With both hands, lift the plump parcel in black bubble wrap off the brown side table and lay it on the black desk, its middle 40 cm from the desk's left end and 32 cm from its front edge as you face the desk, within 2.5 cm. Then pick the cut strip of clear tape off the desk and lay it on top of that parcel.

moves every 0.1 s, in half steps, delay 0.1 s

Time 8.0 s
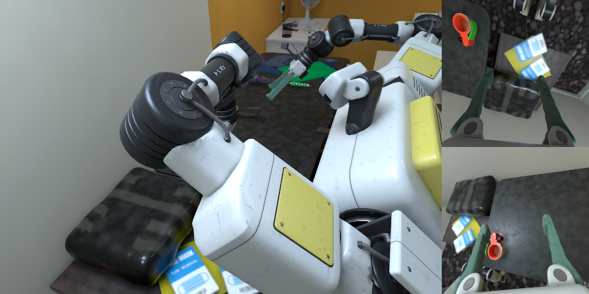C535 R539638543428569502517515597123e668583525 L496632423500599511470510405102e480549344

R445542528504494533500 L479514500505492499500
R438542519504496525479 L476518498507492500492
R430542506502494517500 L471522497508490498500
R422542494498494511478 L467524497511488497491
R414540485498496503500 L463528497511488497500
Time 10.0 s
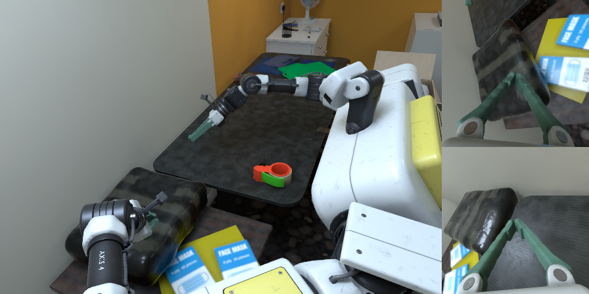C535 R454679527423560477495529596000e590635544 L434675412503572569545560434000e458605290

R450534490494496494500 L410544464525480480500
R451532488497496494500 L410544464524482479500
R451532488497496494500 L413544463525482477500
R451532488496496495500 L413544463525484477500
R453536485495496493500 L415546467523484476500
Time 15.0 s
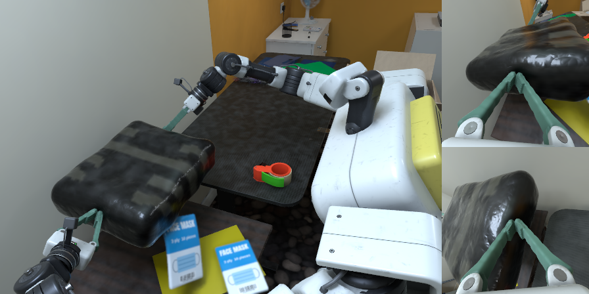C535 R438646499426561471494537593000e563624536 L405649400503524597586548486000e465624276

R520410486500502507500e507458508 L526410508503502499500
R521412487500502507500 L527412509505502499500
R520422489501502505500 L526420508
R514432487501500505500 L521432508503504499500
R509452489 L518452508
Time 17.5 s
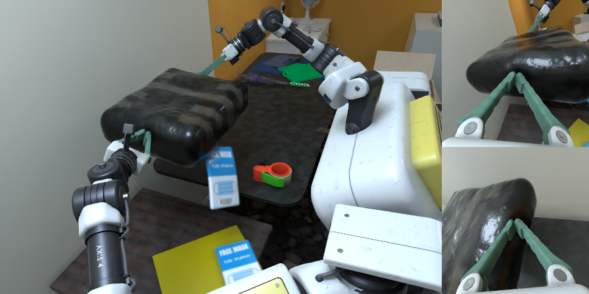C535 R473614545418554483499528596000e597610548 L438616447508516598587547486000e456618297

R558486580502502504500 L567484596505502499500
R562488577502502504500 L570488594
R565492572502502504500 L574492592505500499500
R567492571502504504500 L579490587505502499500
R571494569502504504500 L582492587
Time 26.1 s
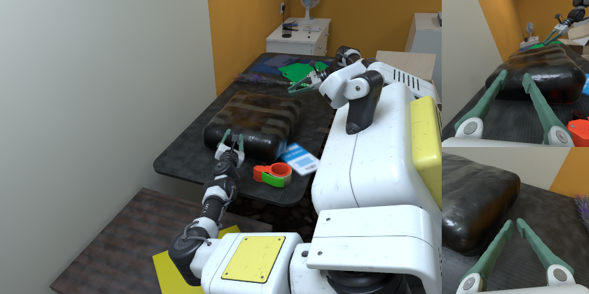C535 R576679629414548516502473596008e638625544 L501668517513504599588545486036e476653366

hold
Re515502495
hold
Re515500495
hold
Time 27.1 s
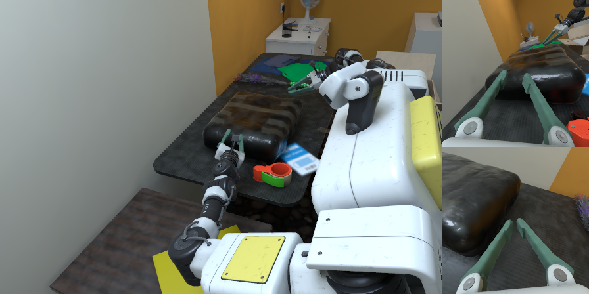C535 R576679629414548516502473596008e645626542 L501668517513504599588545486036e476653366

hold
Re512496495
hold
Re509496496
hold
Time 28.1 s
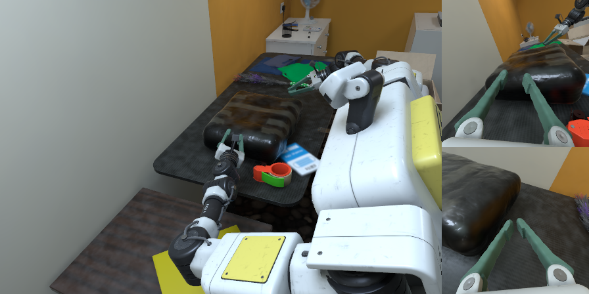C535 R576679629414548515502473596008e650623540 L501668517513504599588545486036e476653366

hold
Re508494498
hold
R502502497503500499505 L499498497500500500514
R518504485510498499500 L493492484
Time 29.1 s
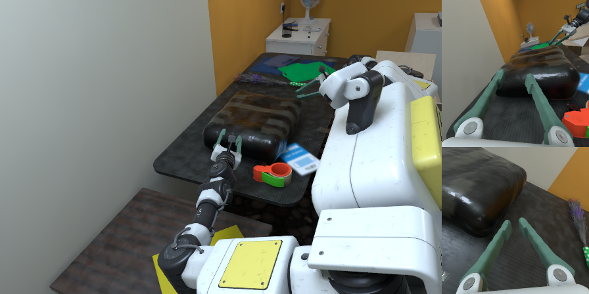C535 R588682620416549523498455590018e668631528 L498664509513504599588545487050e470651358

R578514437534494490506 L495494488
R577516436532494489500 L499498495
R577518436533494487503
R575518435533494487500
R570520434531494486500
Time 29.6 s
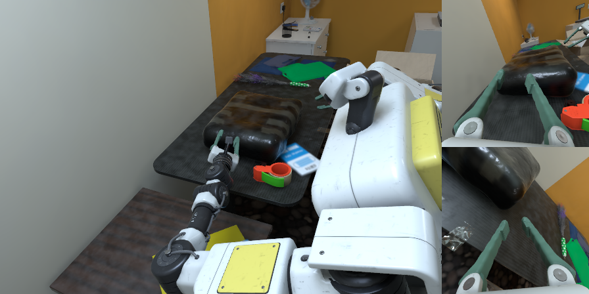C535 R610686602420549535488430570032e689640501 L496662505513504599588545486050e468650354

R560530433531494486500
R545540431530494485500
R528550428531494483500
R515556430531494483500
R507556437527496486500
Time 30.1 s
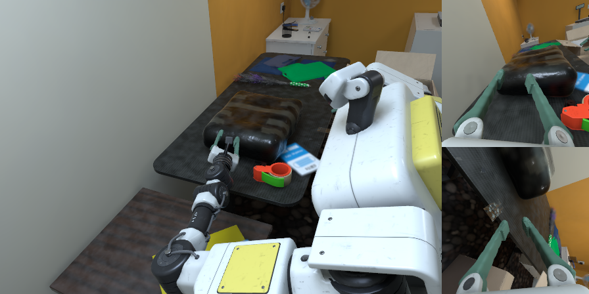C535 R624695583426548546473415545032e699644474 L496662505513504599588545486050e468650354

R501548447520498489500
R499536462514498492500
R500522477508498493500
R500510488504498498500
hold
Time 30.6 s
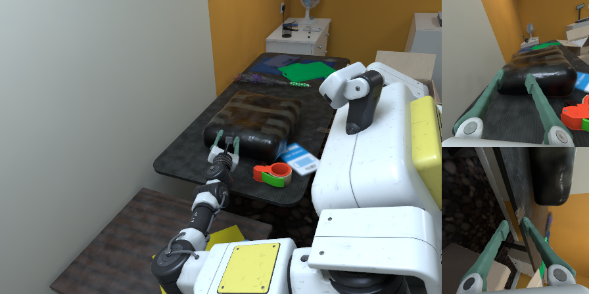C535 R625706571429547553463412529032e699649458 L496662505513504599588545486050e468650354

hold
R499502502
R495502504
R492504507
R484508512
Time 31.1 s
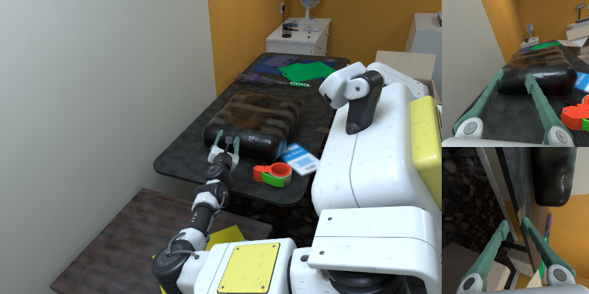C535 R625707571429547553463412528032e699650459 L496662505513504599588545486050e468650354

R477510516
R475512520
R477510519
R483508513
R488506509
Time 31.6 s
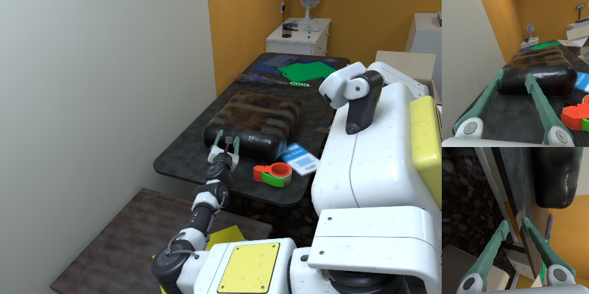C535 R619710575429547553463411528032e697653464 L496662505513504599588545486050e468650354

hold
R497500501
hold
hold
R500500500500500500468
hold
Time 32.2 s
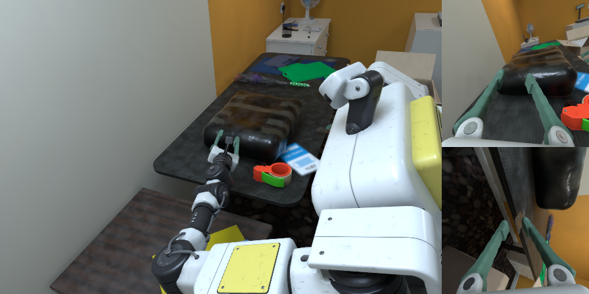C535 R617710576429547553463412528032e696654465 L496662505513504599588545486050e468650354

hold
hold
hold
hold
hold
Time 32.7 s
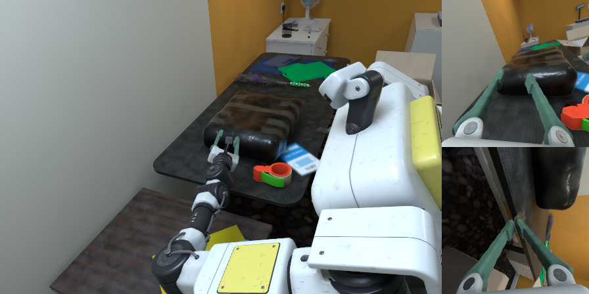C535 R617710576429547553463412528001e696654465 L496662505513504599588545486050e468650354

hold
hold
hold
hold
hold
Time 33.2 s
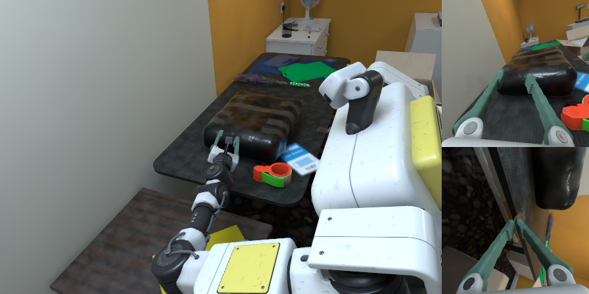C535 R617710576429547553463411528001e696654466 L496662505513504599588545486050e468650354

hold
hold
hold
hold
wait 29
R501492498
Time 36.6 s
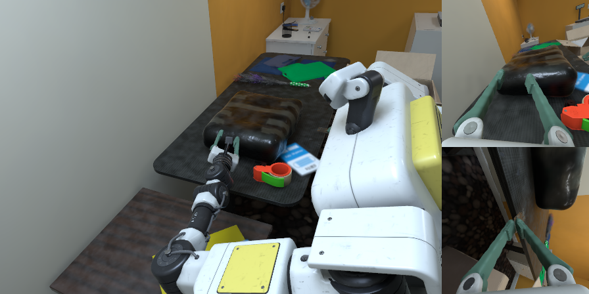C535 R617710576429546553463411528001e696654466 L496662505513504599588545486050e468650354

R500482500
R495466501 L500498500
R489450503502500501500
R483432502505498507500
R476416498509498512500
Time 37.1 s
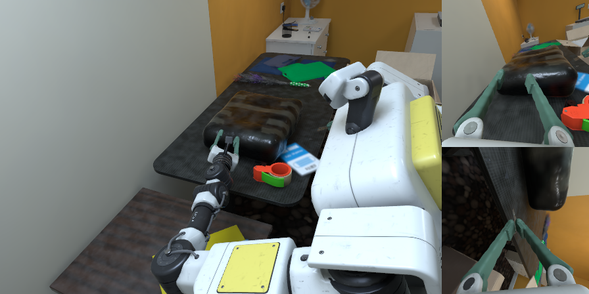C535 R615702577429546553463411527001e697651466 L496662505513504599588545486050e468650354

R468402495513498517500
R462396494516496523500
R456396496517494526500e487530486
R454398496518494524500
R446410497516496521500
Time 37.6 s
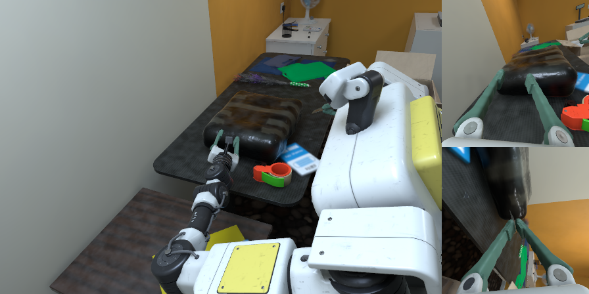C535 R605675576420524555480403514001e697653462 L496662505513504599588545486050e468650354

R433426496512496519500
R416452497507496511500
R402478501504496505500
R395488502502496504500
R392492500501496503500
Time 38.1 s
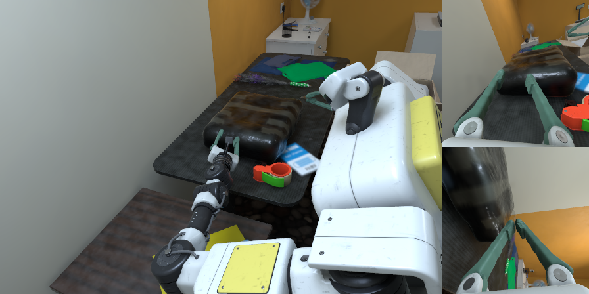C535 R583660575416511554490401506001e691661469 L496662505513504599588545486050e468650354

R390494499500496500500
R391494501500496500500
R391494501500496500500
R392494500500496500500
R392494500500496500500
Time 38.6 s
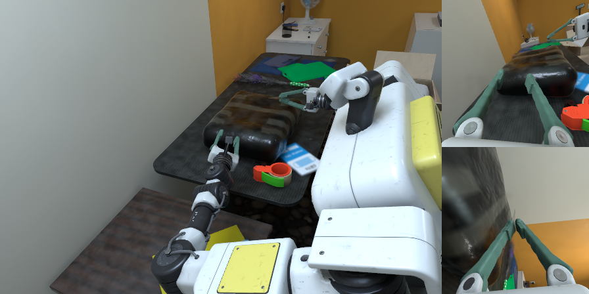C535 R553659575414511550491401506001e679668489 L496662505513504599588545486050e468650354

R391494501500496500500
R391494501500496500500
R393496501499496497500
R400504502499496497500
R411512502498496496500
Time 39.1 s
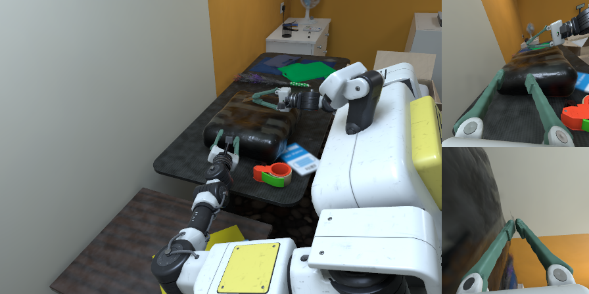C535 R523657575412511547490401505001e661671509 L496662505513504599588545486050e468650354

R442528501495498493500
R473540498494498490500
R503542495494498487500
R524536491492500486500
R534530490492500486500
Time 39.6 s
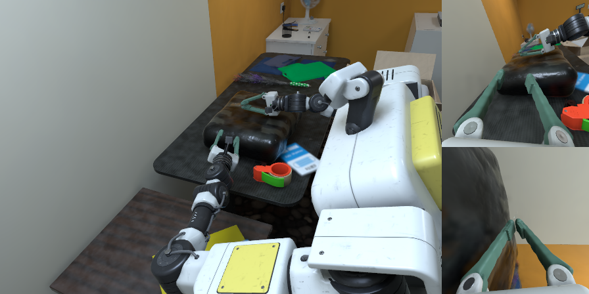C535 R513665574413521545481402510001e652669518 L496662505513504599588545486050e468650354

R537526489493500484500
R534524490493500484500
R529522489492500486500
R523516492494500490500
R515510495497500494500
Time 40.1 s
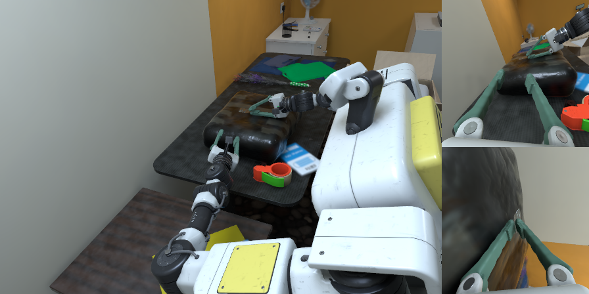C535 R522672571417534543469406516001e659663518 L496662505513504599588545486050e468650354

R508506498499500495500
hold
hold
R500504500498500499500
hold
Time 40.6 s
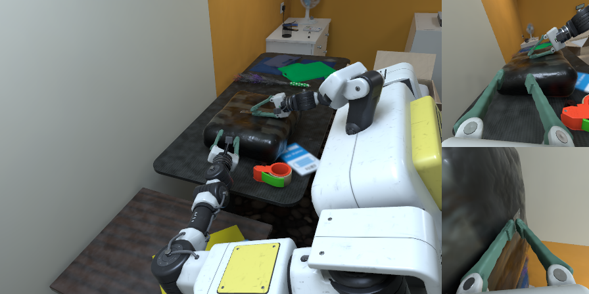C535 R524672571417537543467407517001e660661519 L496662505513504599588545486050e468650354

hold
hold
hold
hold
hold
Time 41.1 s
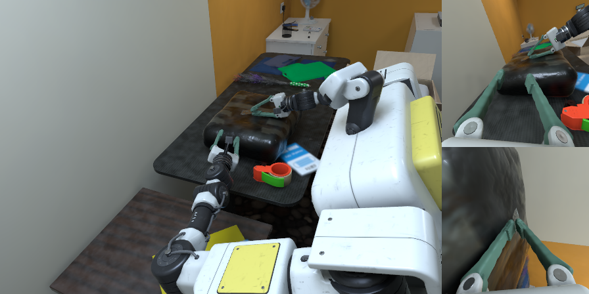C535 R524672571418537543467407517001e660661519 L496662505513504599588545486050e468650354

hold
hold
hold
hold
hold
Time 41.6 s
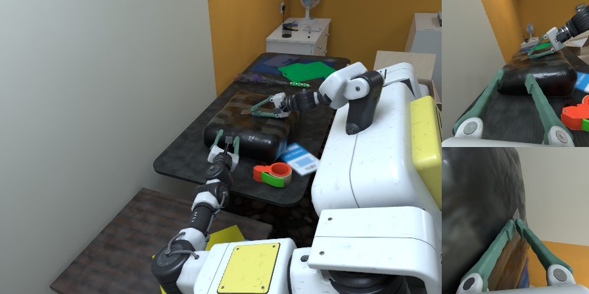C535 R524672571418537543467407517001e660661519 L496662505513504599588545486050e468650354

hold
hold
hold
hold
hold
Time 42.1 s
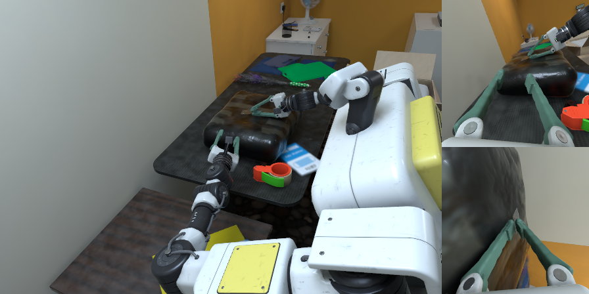C535 R524672571418537543467407517001e660661519 L496662505513504599588545486050e468650354

hold
hold
hold
hold
hold
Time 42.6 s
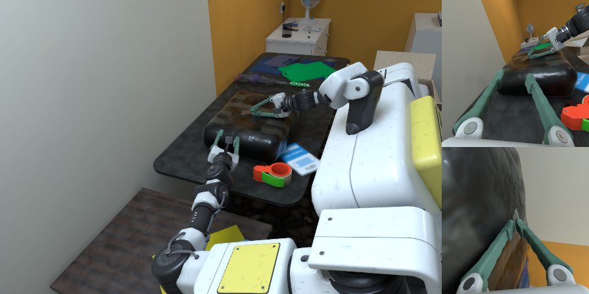C535 R524672571418537543467407517001e660661519 L496662505513504599588545486050e468650354

hold
hold
hold
hold
hold
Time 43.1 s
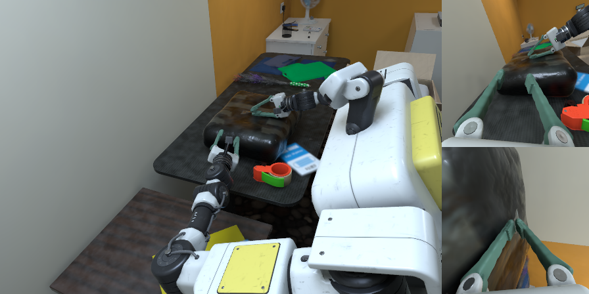C535 R524672571418537543467407517001e660661519 L496662505513504599588545486050e468650354

hold
hold
hold
hold
hold
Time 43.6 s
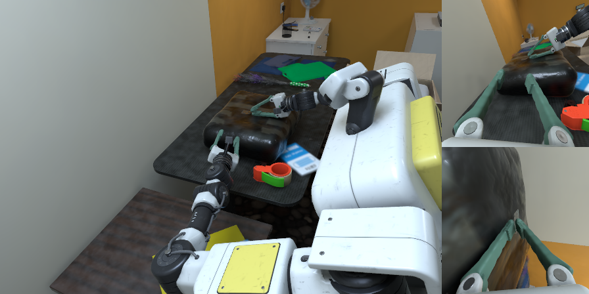C535 R524672571418537543467407517001e660661519 L496662505513504599588545486050e468650354

hold
hold
R499504502
hold
hold
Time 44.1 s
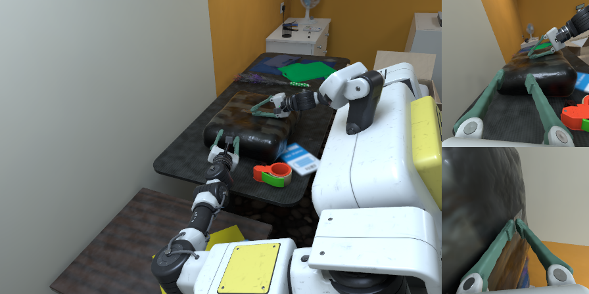C535 R524672571418537543467407517001e660661519 L496662505513504599588545486050e468650354

hold
hold
hold
hold
hold
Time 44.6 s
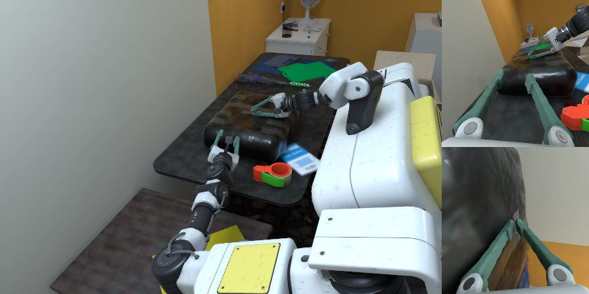C535 R524672571418537543467407517001e660661519 L496662505513504599588545486050e468650354

hold
hold
hold
hold
hold
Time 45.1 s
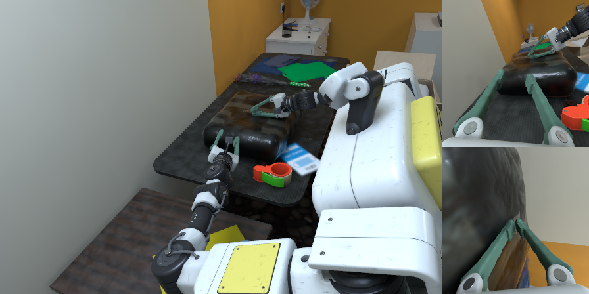C535 R524672571418537543467407517001e660661519 L496662505513504599588545486050e468650354

hold
hold
hold
hold
hold
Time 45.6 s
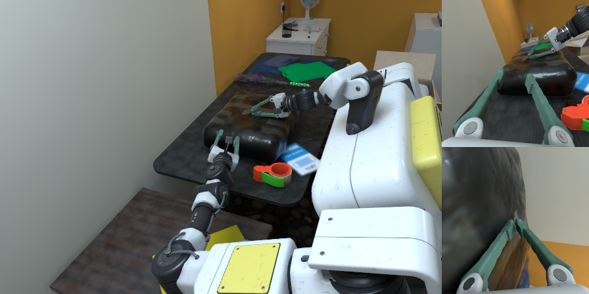C535 R524672571418537543467407517001e660661519 L496662505513504599588545486050e468650354

hold
hold
hold
hold
hold
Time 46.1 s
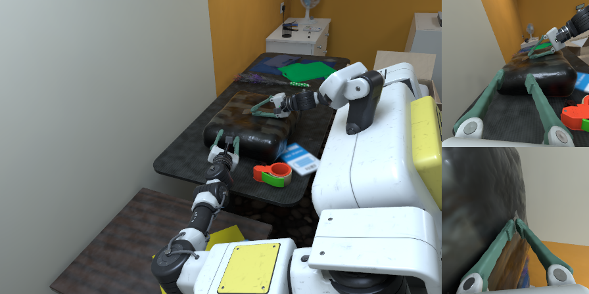C535 R524672571418537543467407517001e660661519 L496662505513504599588545486050e468650354

hold
hold
hold
hold
hold
hold
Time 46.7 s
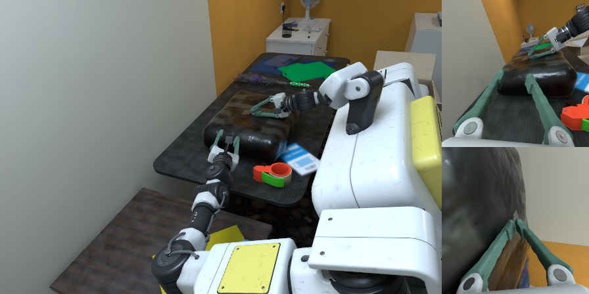C535 R524672571418537543467407517001e660661519 L496662505513504599588545486050e468650354

hold
hold
hold
hold
hold
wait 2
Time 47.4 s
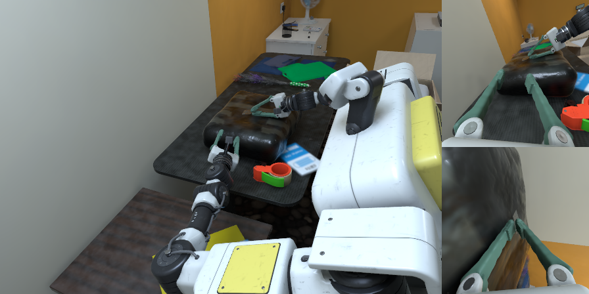C535 R524672571418537543467407517001e660661519 L496662505513504599588545486050e468650354

hold
hold
R499504502497500494500
R497504501492500486500
R497504501487500479500
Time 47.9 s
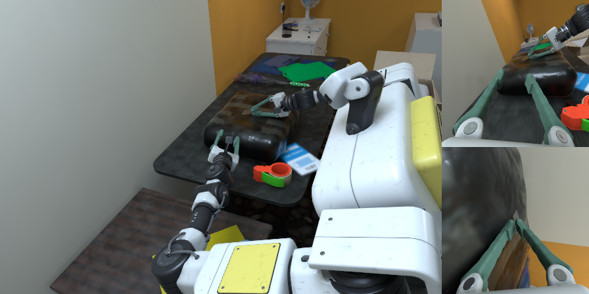C535 R524673571419541542464409519001e660659520 L496662505513504599588545486050e468650354

R500504500484498472500
R500504500484498468500
R500504500484500468500
R501502498485500470500e453378554
R501502498486500473500
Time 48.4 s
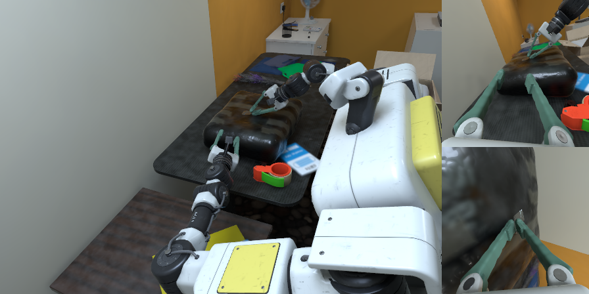C535 R524673571432565534442424530001e651633537 L496662505513504599588545486050e468650354

R503500502486500473500
R506500501486500473500
R503502499486500473500e438378511
R499502497486500473500
R499502497485500470500
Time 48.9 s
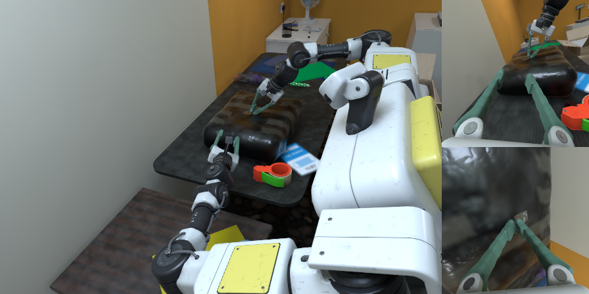C535 R525674571451584525426445539001e637598544 L496662505513504599588545486050e468650354

R500502500484500468500
R500502500482498467500
R501502498482498467500
R501504498484500468500
R500504500484500468500
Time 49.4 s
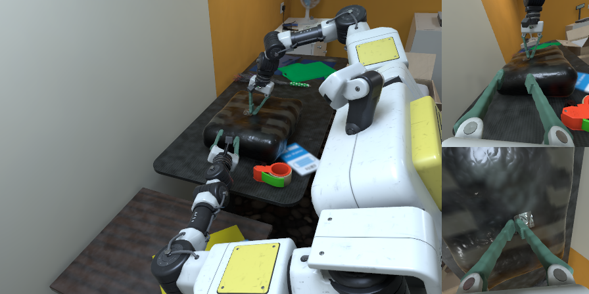C535 R525674571479597511413477544001e611576542 L496662505513504599588545486050e468650354

R500504500483500469500
R498508499486500473500e406500483
R500510500488500477500
R500512500491500483500
R500514500496500491500
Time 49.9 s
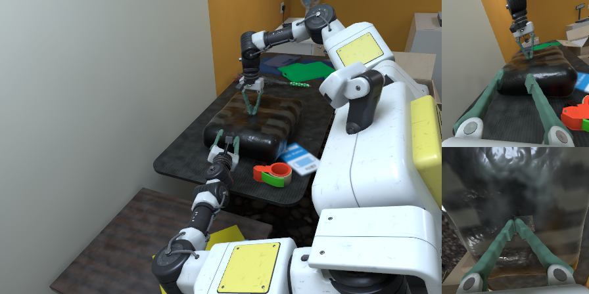C535 R525675571504600498411504546001e584572537 L496662505513504599588545486050e468650354

hold
hold
R502510501
R502510501500500500512
R505508499
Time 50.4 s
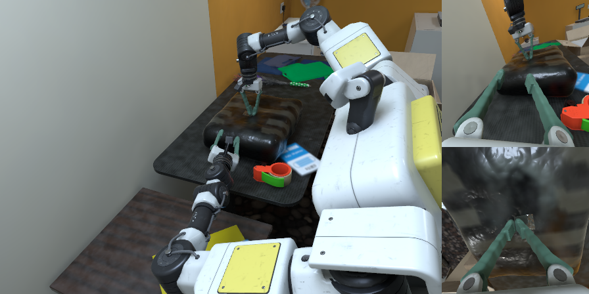C535 R525676570506600497411507546001e579573535 L496662505513504599588545486050e468650354

R508508498500500500524
R509508496
R511510497499500502517
R514512496
R515510495
